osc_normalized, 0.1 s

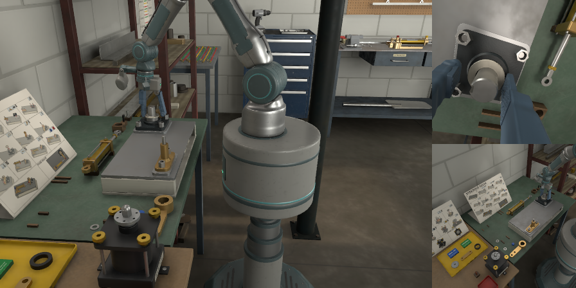R 503 -153 952, 7 2 -100, 100 2 8, 64. Base. Camera 69 1198 1441, 10 -91 -41, -99 -11 0

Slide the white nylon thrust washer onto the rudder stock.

[0.003, 0.001, 0.030, 0.000, 0.000, 0.000, -0.43, 0.000, 0.000, 0.000]
